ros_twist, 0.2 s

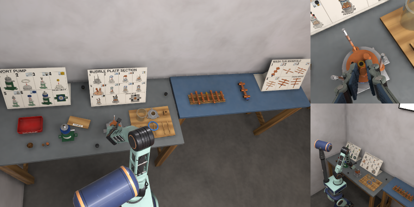R 461 47 118, 56 -11 -82, -20 -98 0, 17. Base. Camera -142 161 1598, 44 -25 -86, -20 -96 18

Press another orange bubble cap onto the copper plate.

twist: {linear: {x: 0.003, y: -0.004, z: -0.016}, angular: {x: 0.00, y: 0.00, z: 0.00}}
gripper: {position: 0.008}
cmd_vel: {linear: {x: 0.000, y: 0.000}, angular: {z: 0.00}}
